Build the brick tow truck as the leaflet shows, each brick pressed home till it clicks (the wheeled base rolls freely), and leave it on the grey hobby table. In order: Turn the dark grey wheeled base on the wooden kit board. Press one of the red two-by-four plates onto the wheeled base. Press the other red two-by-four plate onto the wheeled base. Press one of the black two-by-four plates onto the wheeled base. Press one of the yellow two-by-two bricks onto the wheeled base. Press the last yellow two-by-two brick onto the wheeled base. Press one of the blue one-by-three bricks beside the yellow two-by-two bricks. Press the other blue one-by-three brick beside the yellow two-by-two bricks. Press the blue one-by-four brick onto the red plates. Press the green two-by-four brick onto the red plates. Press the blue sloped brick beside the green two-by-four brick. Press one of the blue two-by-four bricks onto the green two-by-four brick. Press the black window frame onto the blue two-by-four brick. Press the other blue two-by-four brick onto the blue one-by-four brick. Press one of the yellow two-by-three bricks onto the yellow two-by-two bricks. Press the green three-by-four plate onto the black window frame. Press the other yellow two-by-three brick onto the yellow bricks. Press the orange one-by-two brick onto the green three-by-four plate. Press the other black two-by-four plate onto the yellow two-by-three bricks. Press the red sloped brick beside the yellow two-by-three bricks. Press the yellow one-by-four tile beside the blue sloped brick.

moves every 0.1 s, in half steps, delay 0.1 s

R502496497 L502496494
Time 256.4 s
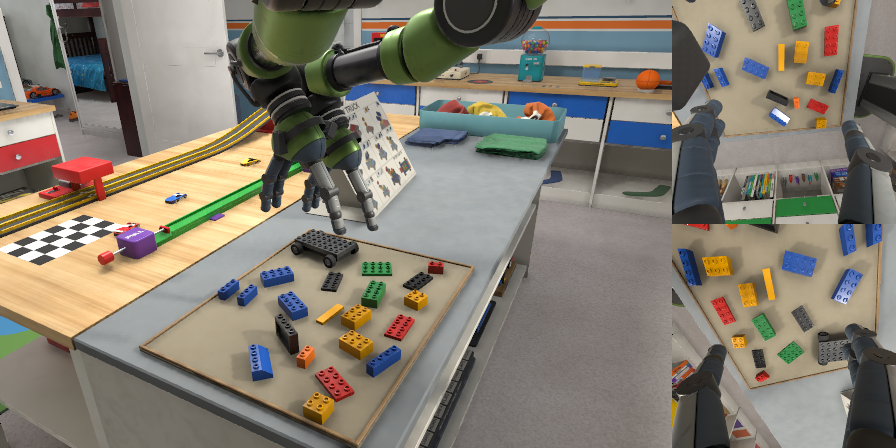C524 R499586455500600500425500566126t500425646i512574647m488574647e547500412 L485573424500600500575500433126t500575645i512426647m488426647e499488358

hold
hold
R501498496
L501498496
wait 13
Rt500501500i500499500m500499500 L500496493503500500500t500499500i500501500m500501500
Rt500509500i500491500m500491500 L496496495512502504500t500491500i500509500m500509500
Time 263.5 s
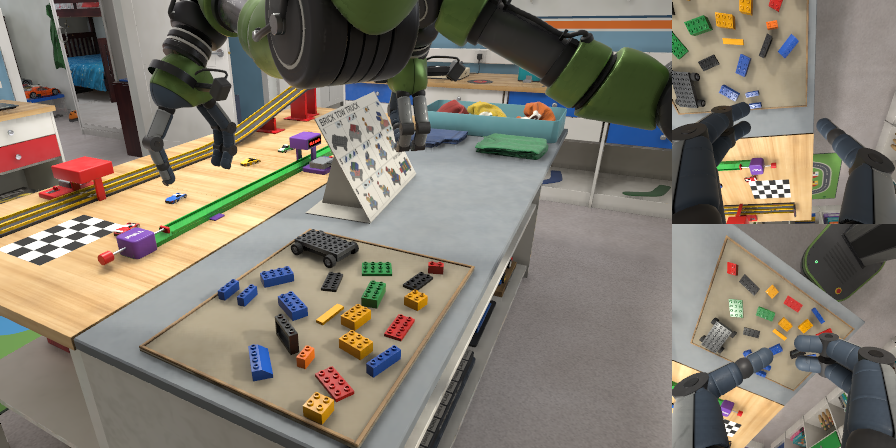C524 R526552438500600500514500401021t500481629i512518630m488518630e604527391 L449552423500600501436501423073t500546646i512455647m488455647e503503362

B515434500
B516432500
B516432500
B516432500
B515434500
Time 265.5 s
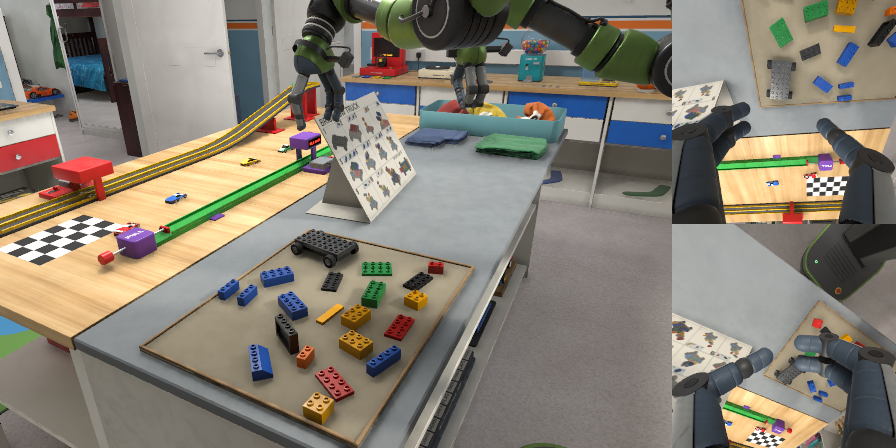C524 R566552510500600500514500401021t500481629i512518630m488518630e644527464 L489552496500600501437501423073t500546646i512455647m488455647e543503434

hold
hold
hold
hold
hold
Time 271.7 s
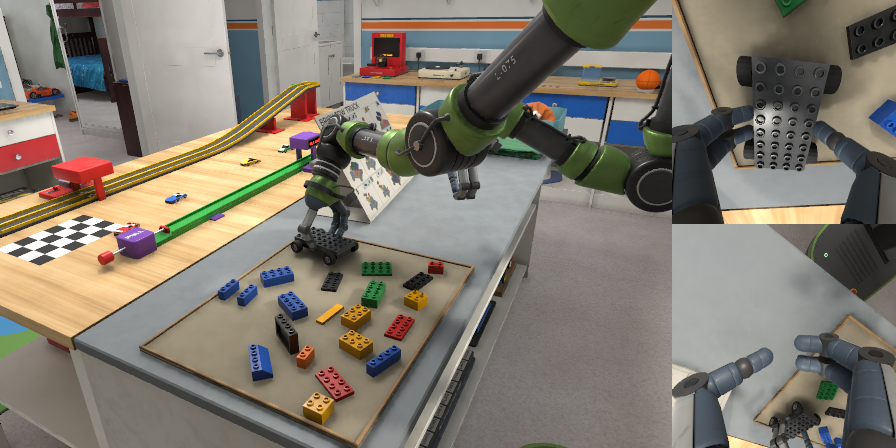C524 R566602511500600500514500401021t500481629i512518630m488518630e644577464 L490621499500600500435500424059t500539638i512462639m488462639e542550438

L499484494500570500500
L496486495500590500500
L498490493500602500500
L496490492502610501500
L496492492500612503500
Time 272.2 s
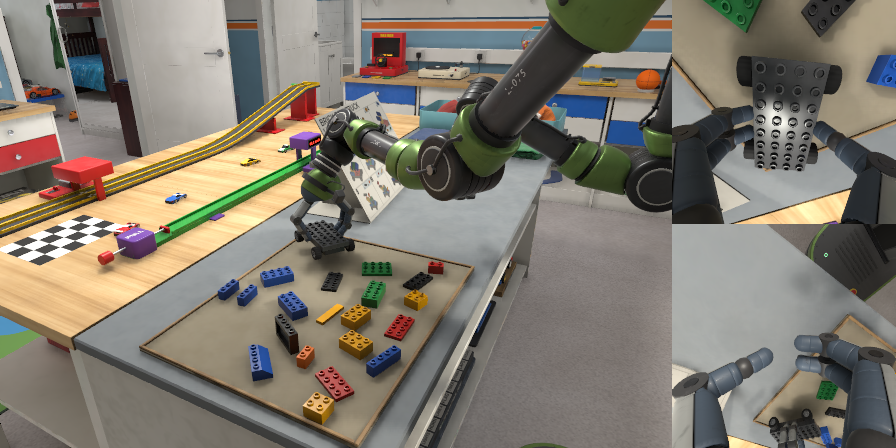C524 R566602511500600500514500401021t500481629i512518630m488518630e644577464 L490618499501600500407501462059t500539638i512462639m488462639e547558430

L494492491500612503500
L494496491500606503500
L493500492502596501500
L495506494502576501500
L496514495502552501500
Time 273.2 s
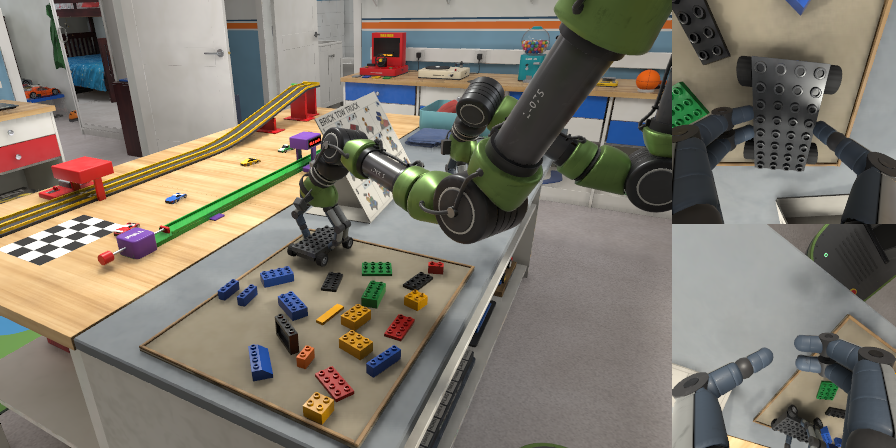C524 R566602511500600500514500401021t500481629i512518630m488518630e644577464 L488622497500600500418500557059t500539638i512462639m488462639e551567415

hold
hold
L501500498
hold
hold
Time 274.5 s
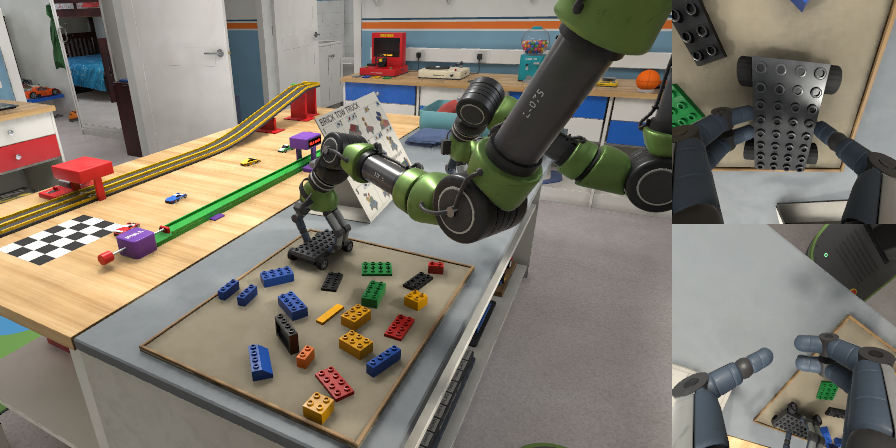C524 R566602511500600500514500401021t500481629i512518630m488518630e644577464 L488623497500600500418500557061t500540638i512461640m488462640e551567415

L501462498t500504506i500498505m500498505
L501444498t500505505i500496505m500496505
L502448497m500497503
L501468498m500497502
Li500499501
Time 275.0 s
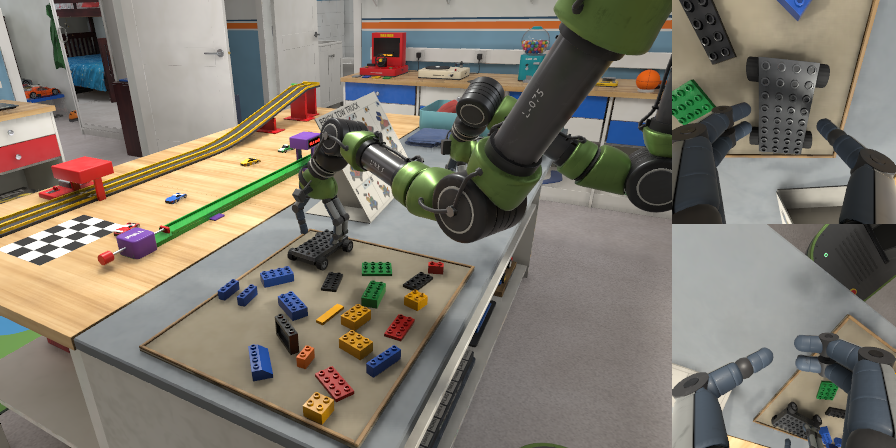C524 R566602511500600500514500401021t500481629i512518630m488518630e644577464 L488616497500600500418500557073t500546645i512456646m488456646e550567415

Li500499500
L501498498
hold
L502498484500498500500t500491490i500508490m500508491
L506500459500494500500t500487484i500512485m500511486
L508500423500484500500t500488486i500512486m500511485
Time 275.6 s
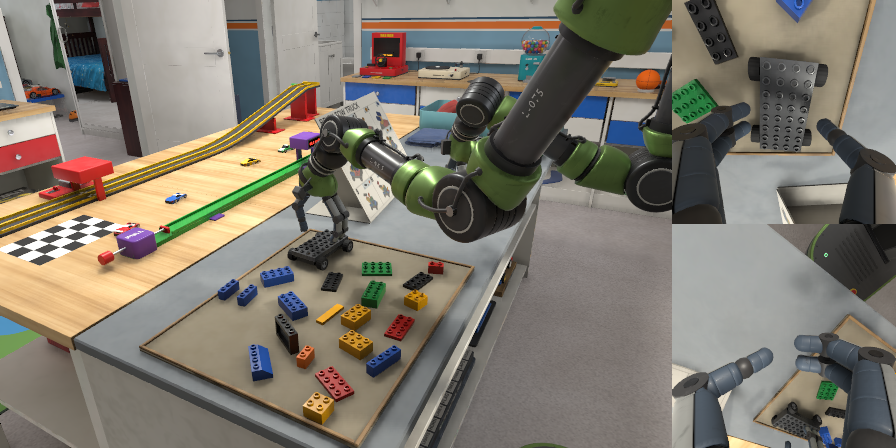C524 R566602511500600500514500401021t500481629i512518630m488518630e644577464 L488615497500600500418500557069t500543643i512458645m488458645e550567415

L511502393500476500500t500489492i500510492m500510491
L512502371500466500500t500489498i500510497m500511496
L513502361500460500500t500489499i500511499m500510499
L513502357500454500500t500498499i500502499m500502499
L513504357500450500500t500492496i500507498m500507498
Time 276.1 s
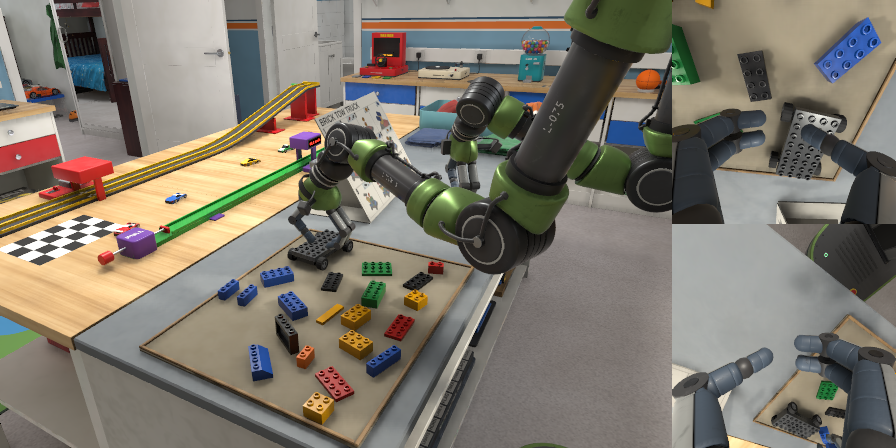C524 R566602511500600500514500401021t500481629i512518630m488518630e644577464 L490615477500600500409500542031t500524629i512476631m488476631e558573401

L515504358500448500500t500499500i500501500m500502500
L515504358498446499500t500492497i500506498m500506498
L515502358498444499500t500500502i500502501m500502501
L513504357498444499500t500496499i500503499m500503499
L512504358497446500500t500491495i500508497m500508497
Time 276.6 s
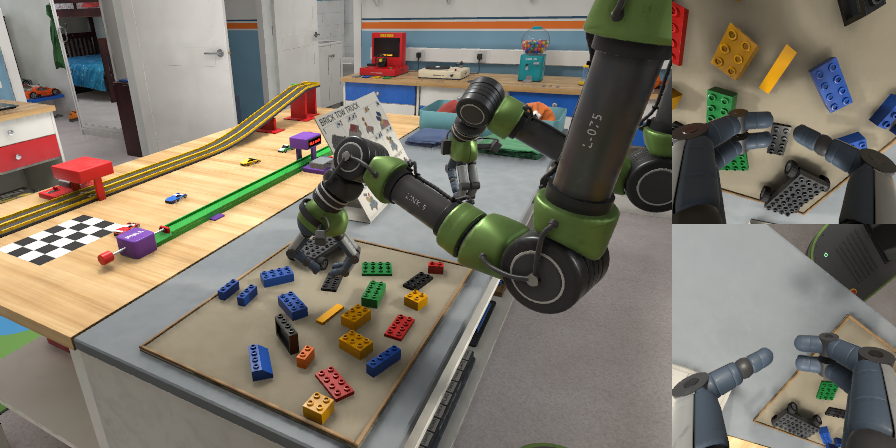C524 R566602511500600500514500401021t500481629i512518630m488518630e644577464 L492616448500600501400500507018t500517627i512482629m488481629e569577385

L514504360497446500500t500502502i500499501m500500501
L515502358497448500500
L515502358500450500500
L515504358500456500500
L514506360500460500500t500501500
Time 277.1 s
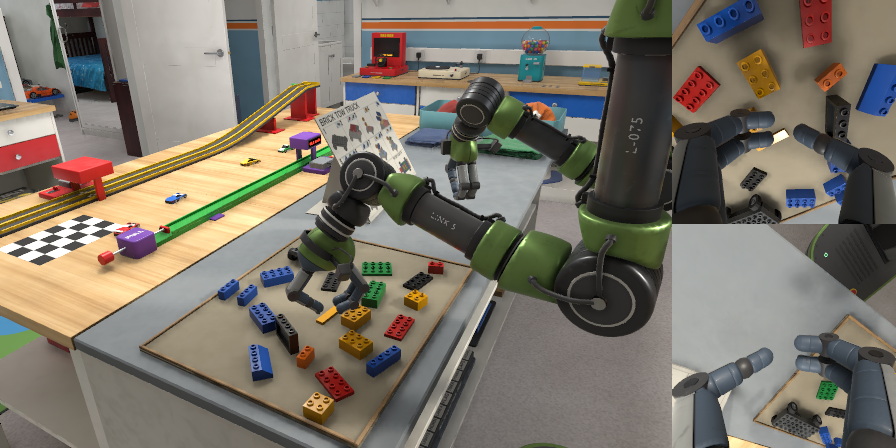C524 R566602511500600500514500401021t500481629i512518630m488518630e644577464 L495617419500600501405500470019t500519629i512482630m488483630e581577375

L513510374497468500500
L511516400497476500500
L508518433497486500500
L505520464
L502514484
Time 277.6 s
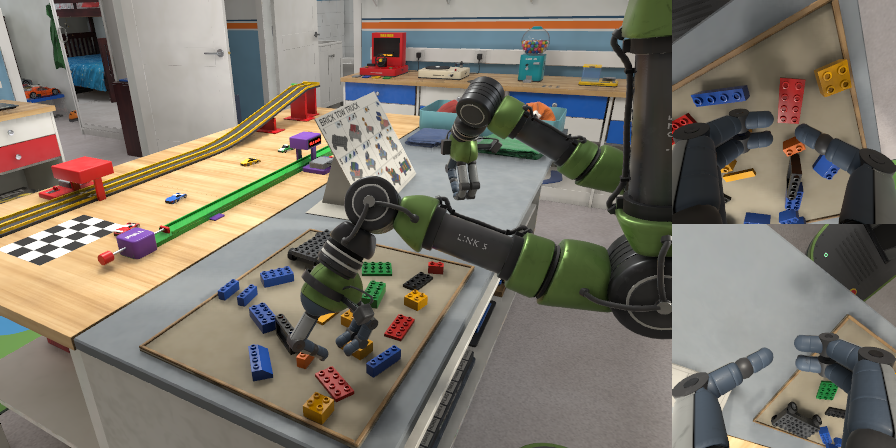C524 R566602511500600500514500401021t500481629i512518630m488518630e644577464 L497619395500600501414501450021t500520629i512482630m488482630e591575373

L501508496
hold
hold
L503500500
hold
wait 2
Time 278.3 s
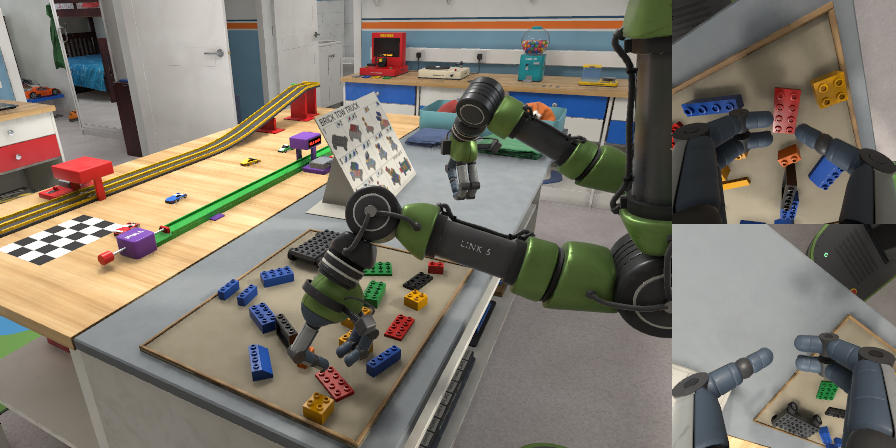C524 R566602511500600500514500401021t500481629i512518630m488518630e644577464 L497622394500600500414500449021t500520629i512482630m488482630e592575373

L503516500
L503532500
L503540500
L502536501
L502526501
L500516500
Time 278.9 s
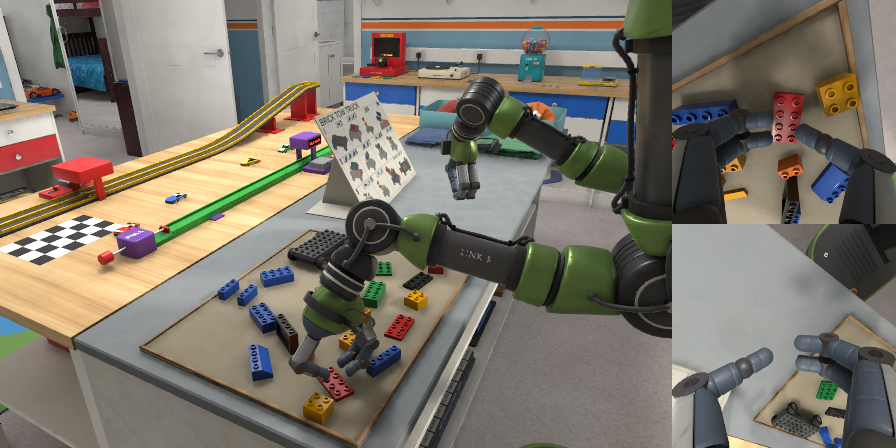C524 R566602511500600500514500401021t500481629i512518630m488518630e644577464 L497627394500600500414500449021t500520629i512482630m488482630e593575373

L501508498
hold
hold
Lt500496500i500504500m500504500
Lt500495500i500505500m500505500
Lm500505500
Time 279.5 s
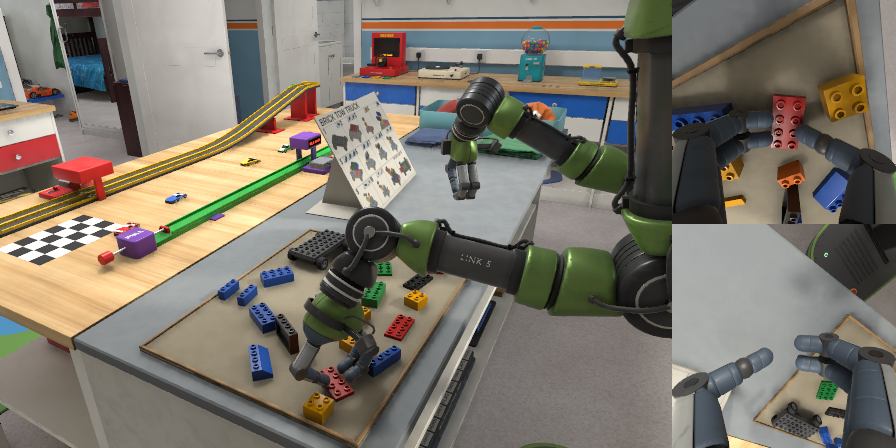C524 R566602511500600500514500401021t500481629i512518630m488518630e644577464 L497629394500600500414500449019t500519629i512482630m488483630e593575373

Li500505500m500502500
Li500501499
Lt500496497i500502498m500503498
hold
L503494500t500496498i500503499
L503486500
L502466501
L501450506500498500500
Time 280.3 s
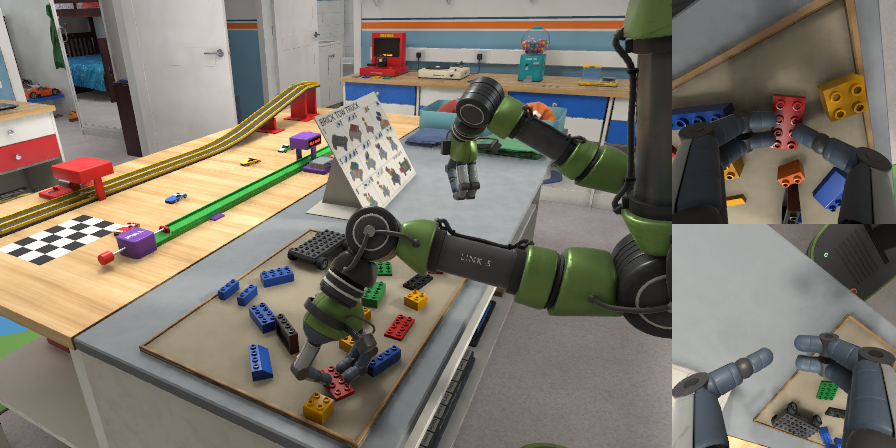C524 R566602511500600500514500401021t500481629i512518630m488518630e644577464 L497629394500600500414500449015t500517629i512485631m488485631e593575373

L498436536500496500500
L496434572500494500500
L492448607500490500500
L490466626500488500500
L490482636500486500500
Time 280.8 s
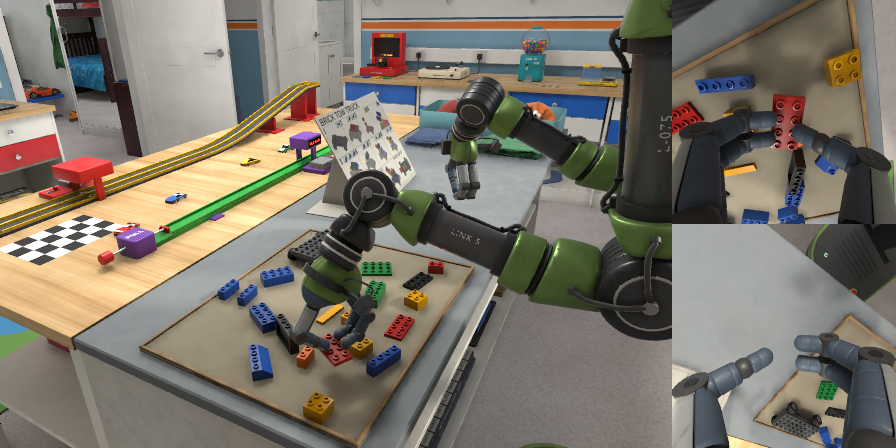C524 R566602511500600500514500401021t500481629i512518630m488518630e644577464 L496618403500600500416500446015t500517629i512485631m488485631e587576373

L490490638500484500500
L490492638501482498500
L490492638501480498500
L490492638503480500500
L490492638502480501500
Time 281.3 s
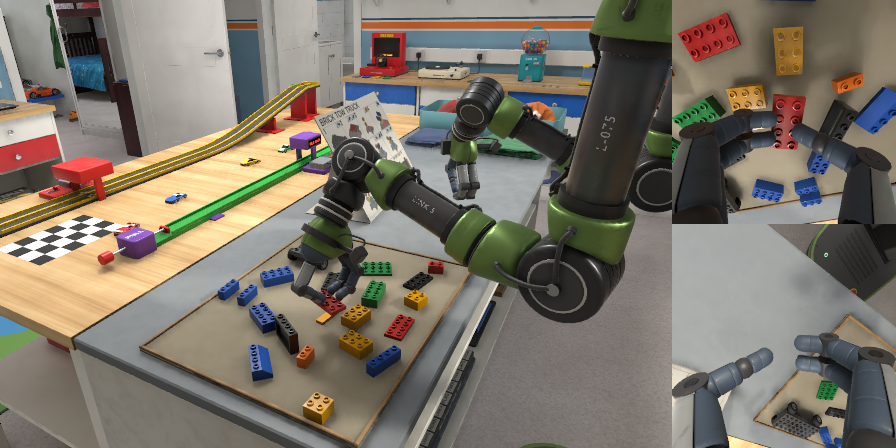C524 R566602511500600500514500401021t500481629i512518630m488518630e644577464 L494615431500600499422500437015t500517629i512485631m488485631e569577384

L490492638502480501500
L489492637500480500500
L489492637501480498500
L489492637501482498500
L490492638503482500500
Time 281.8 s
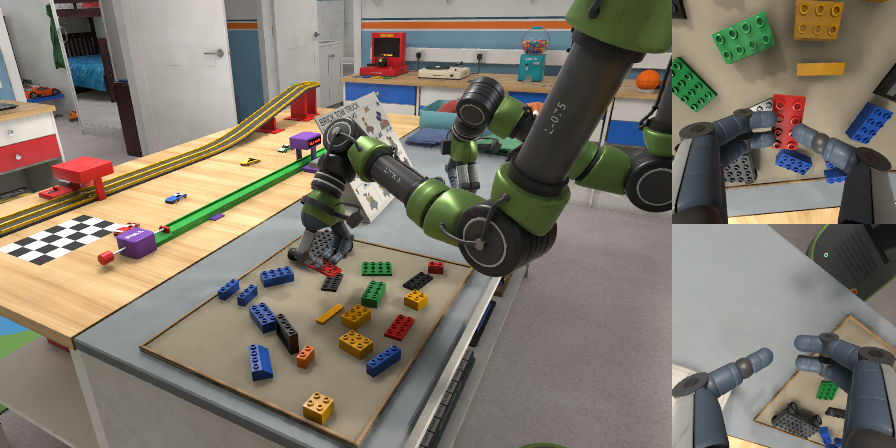C524 R566602511500600500514500401021t500481629i512518630m488518630e644577464 L491614459500600499432499427015t500517629i512485631m488485631e555572404

L490492638502484501500
L489494637502486501500
L490496633502488501500
L492504610502490501500
L495512579
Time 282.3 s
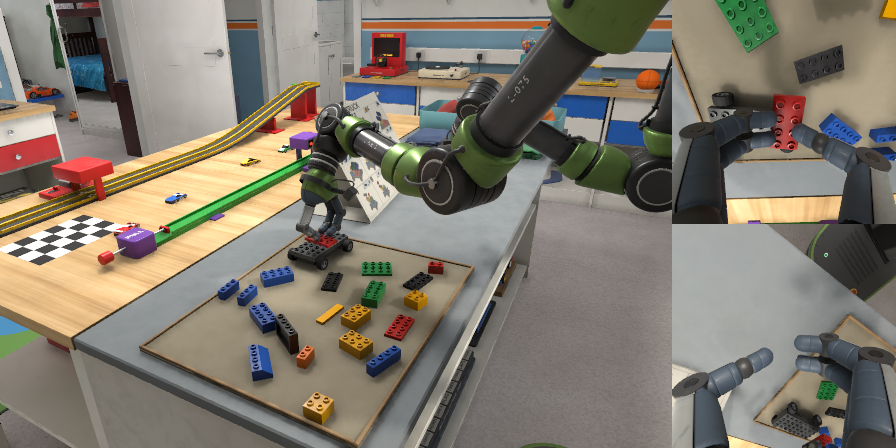C524 R566602511500600500514500401021t500481629i512518630m488518630e644577464 L489613487500600499441499420015t500517629i512485631m488485631e545558428

L499516544
L498514519501498498500
hold
hold
hold
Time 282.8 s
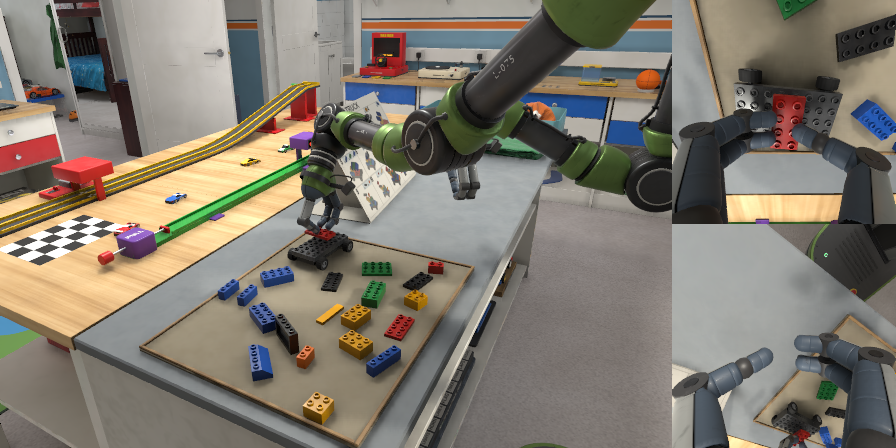C524 R566602511500600500514500401021t500481629i512518630m488518630e644577464 L488616498500600500443500418015t500517629i512485631m488485631e541549438

L502500497
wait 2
L501498498
hold
L501504498
L501514498496502499500
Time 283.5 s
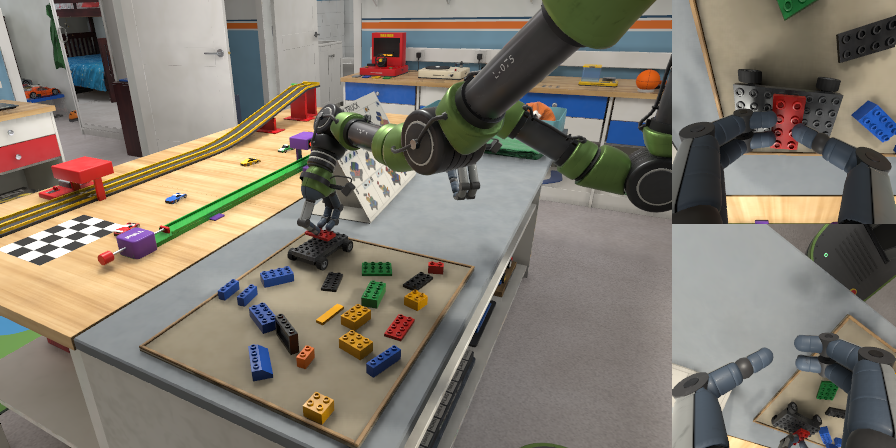C524 R566602511500600500514500401021t500481629i512518630m488518630e644577464 L488616498500600500443500418015t500517629i512485631m488485631e541549438

L501518498494502498500
L501516498
L501510498
L502506497
L501504496i500504498m500503499
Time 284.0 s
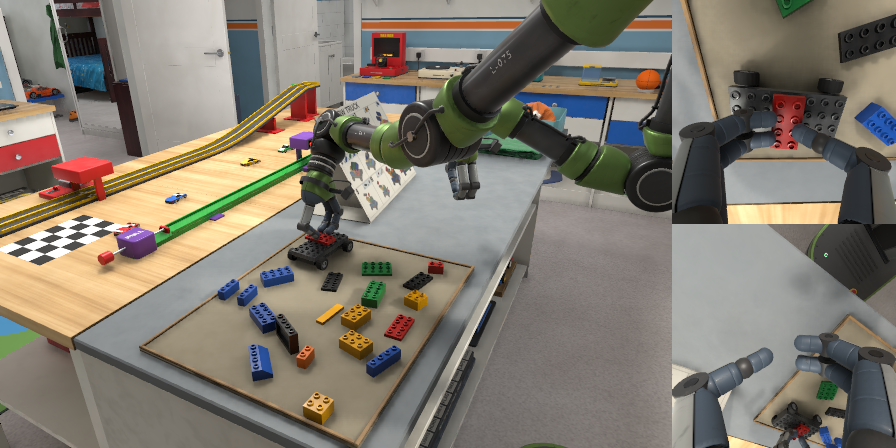C524 R566602511500600500514500401021t500481629i512518630m488518630e644577464 L488619498501600497443498418015t500517629i512485631m488485631e540546440

L501504496
hold
L501502498
hold
hold
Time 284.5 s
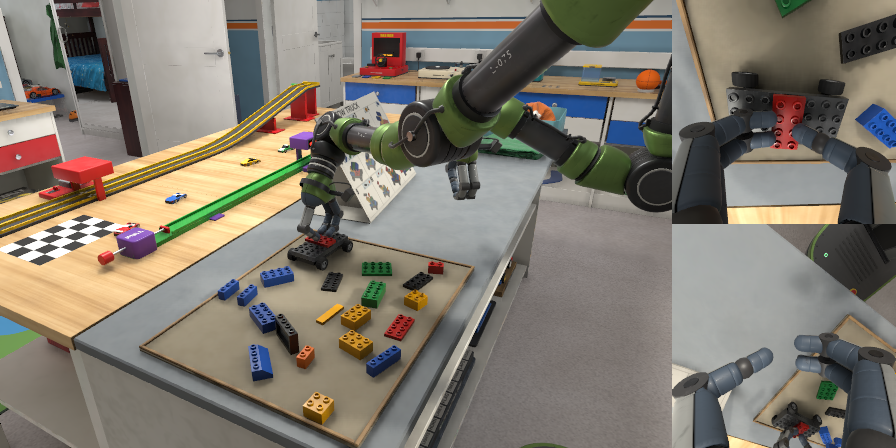C524 R566602511500600500514500401021t500481629i512518630m488518630e644577464 L488620498501600497443498418015t500517629i512485631m488485631e540546440

hold
hold
L502506497
L502512497
L504520495
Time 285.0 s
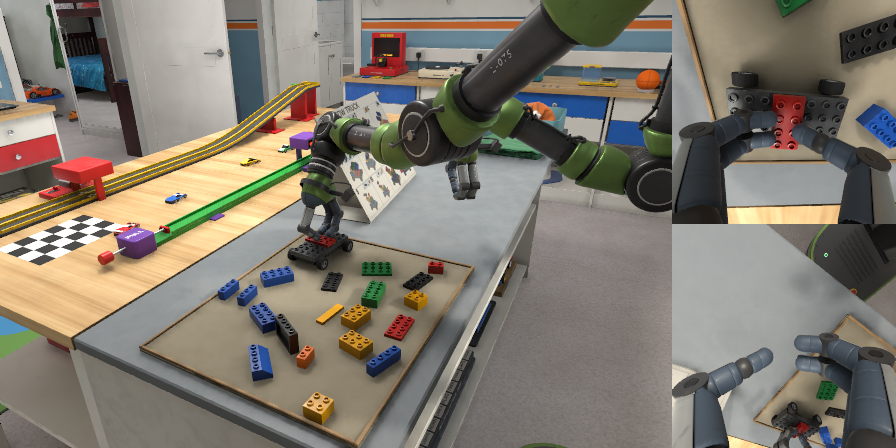C524 R566602511500600500514500401021t500481629i512518630m488518630e644577464 L488620498501600497443498418015t500517629i512485631m488485631e540546440

L502528494
L503534492
L504536491
L504534491
L503532492
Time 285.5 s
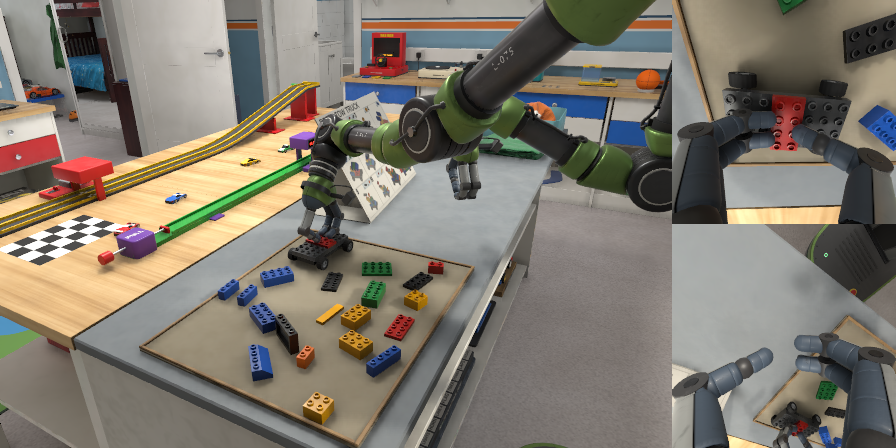C524 R567602511500600500514500401021t500481629i512518630m488518630e644577464 L488622498500600498443498418015t500516627i512484630m488484630e539545441

L503522492
L502512494
L502504494
L501496496
L501496496
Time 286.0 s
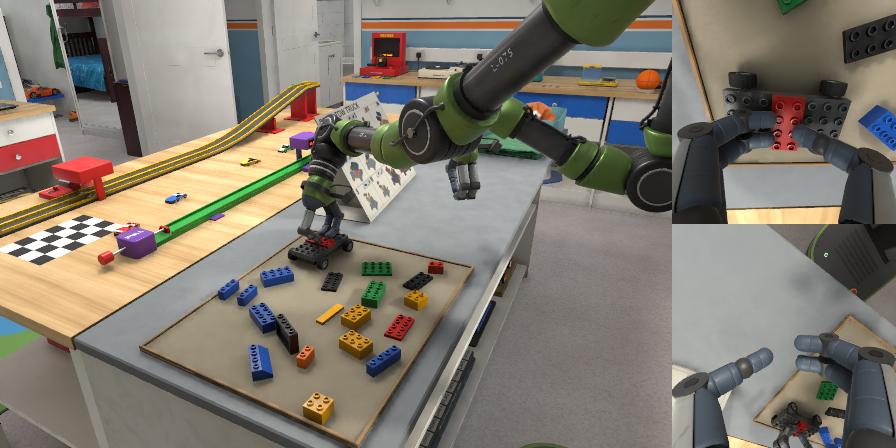C524 R566602511500600500514500401021t500481629i512518630m488518630e644577464 L488622498500600497443498418015t500516628i512484630m488484630e540545441

hold
hold
hold
Li500503498
L501498498t500498499i500501499m500502499
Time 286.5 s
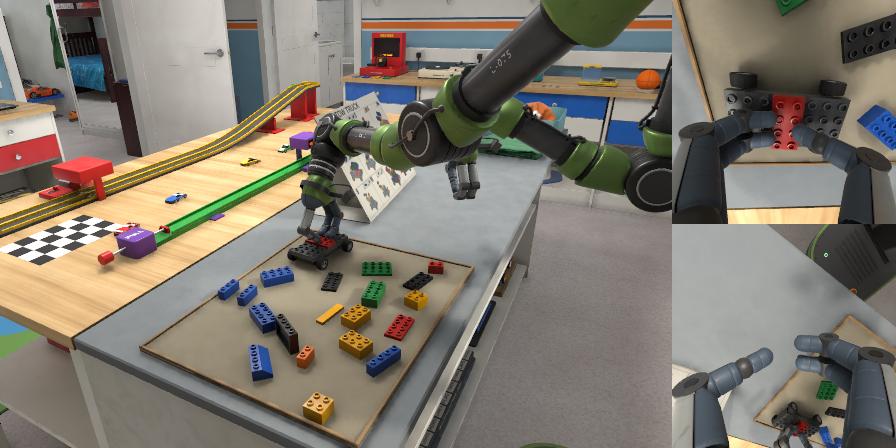C524 R566602511500600500514500401021t500481629i512518630m488518630e644577464 L488621498501600497443498418015t500516629i512485631m488485631e540546440

L501496498t500501500i500499500m500499500
L501492498t500502500i500498500m500498500
L502484497t500503500i500497500m500497500
L507468488500502500500t500505500i500495500m500495500
L515452474500508500500
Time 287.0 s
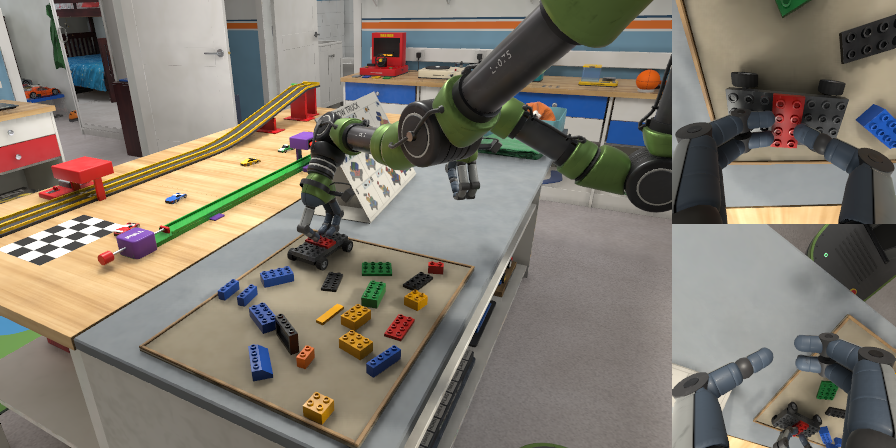C524 R566602511500600500514500401021t500481629i512518630m488518630e644577464 L488620498501600497443498418019t500519629i512482631m488482631e540546440

L531456443501524498500
L547470412501540498500
L560490385501558498500
L567500372501570498500
L572506366501582498500
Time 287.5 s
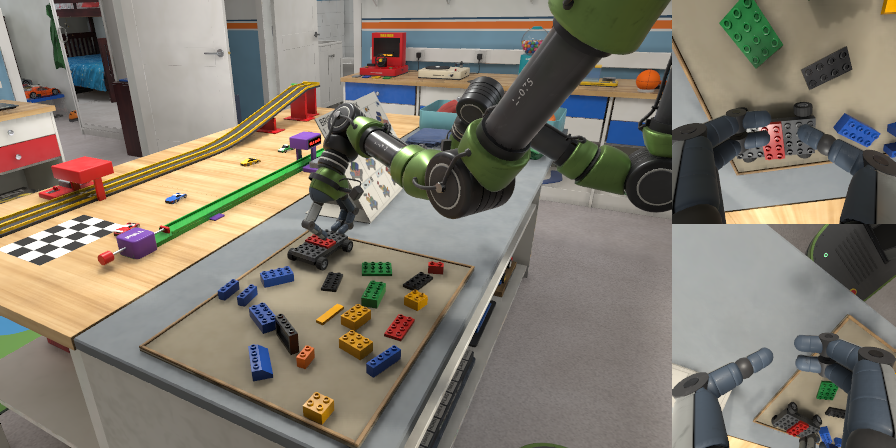C524 R566602511500600500514500401021t500481629i512518630m488518630e644577464 L495614484501600498425500433026t500522629i512479631m488479631e549562425

L573508364503590500500
L573510364503596500500
L570508365503596500500
L570508365502594501500
L570508365502590501500
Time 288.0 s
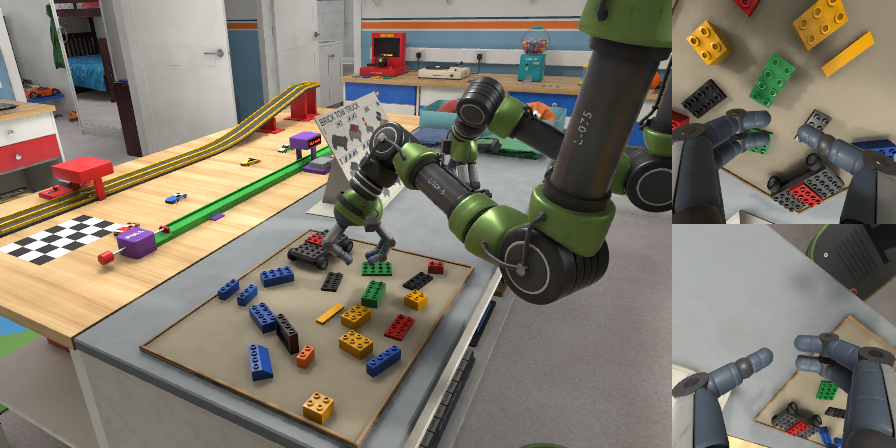C524 R566602511500600500514500401021t500481629i512518630m488518630e644577464 L510616457501600499400501490026t500522629i512479631m488479631e568576390

L570510368502584501500
L571512370502574501500
L561516390502558501500
L547520415502538501500
L529522449500522500500
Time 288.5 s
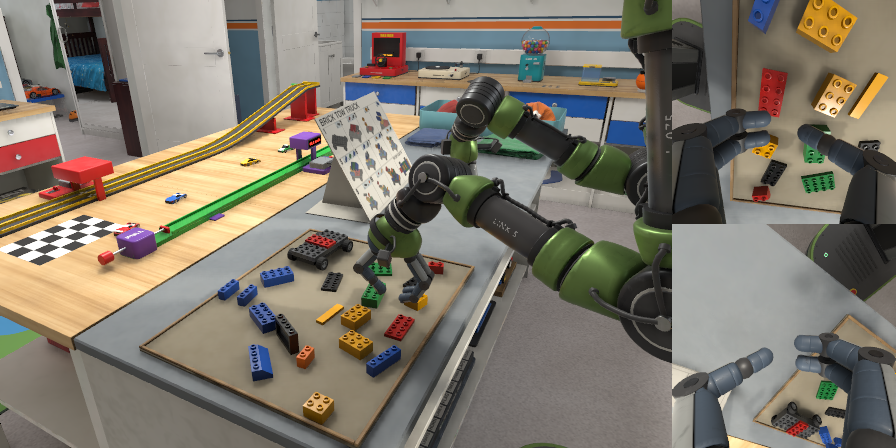C524 R566602511500600500514500401021t500481629i512518630m488518630e644577464 L523618431500600500409500542026t500522629i512479631m488479631e590573359

L515520474
L504514491
hold
L501504498
hold
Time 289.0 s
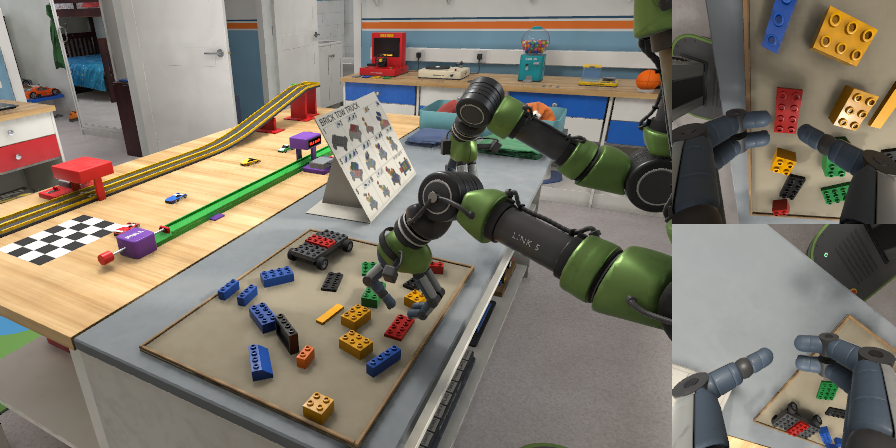C524 R566602511500600500514500401021t500481629i512518630m488518630e644577464 L525621427500600500412501548026t500522629i512479631m488479631e597570353

hold
hold
L500514500i500501500m500501500
L500530500502500501500t500496498i500504498m500504498
L500538500t500498501i500502500m500502500
L500536500t500495498i500504498m500504498
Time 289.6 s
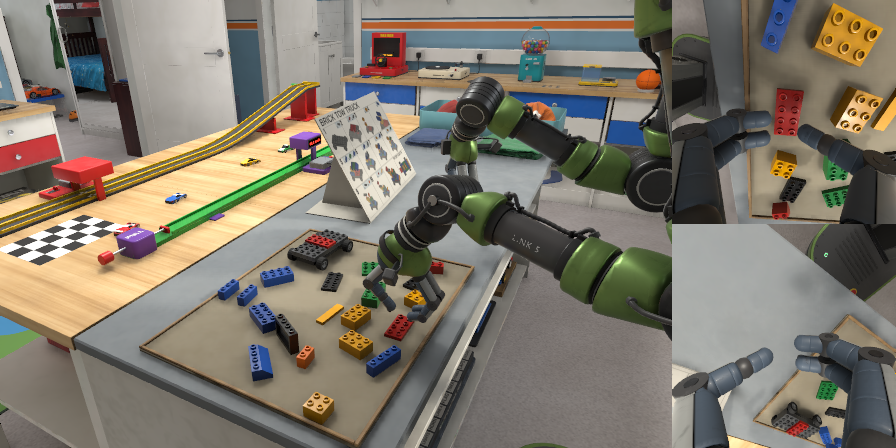C524 R566602511500600500514500401021t500481629i512518630m488518630e644577464 L525623427501600500412501548024t500521629i512480630m488480631e597570353

L500526500t500500501i500500501m500500501
L500518500
Lm500499501
hold
hold
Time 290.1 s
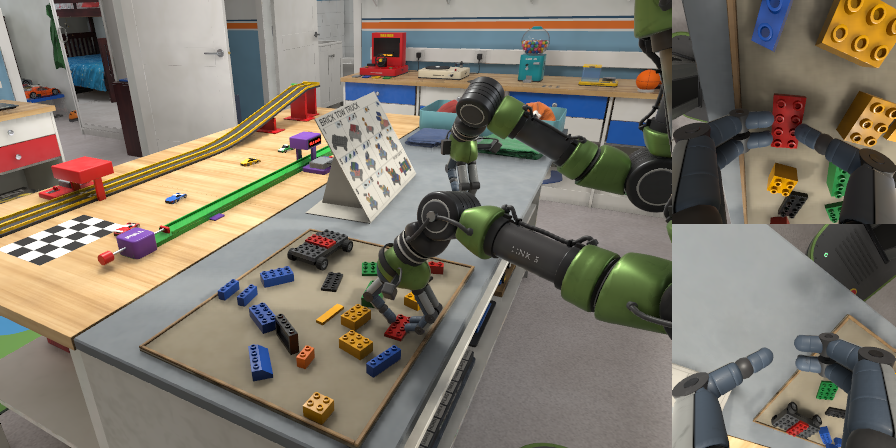C524 R566602511500600500514500401021t500481629i512518630m488518630e644577464 L525629427500600500412500548021t500519629i512482631m488482631e597570353

hold
Lt500495500i500505500m500505500
hold
Lt500495500i500505500m500505500
Lt500499500i500501500m500501500
Lt500498498i500502498m500502498
Lt500496497i500503498m500503498
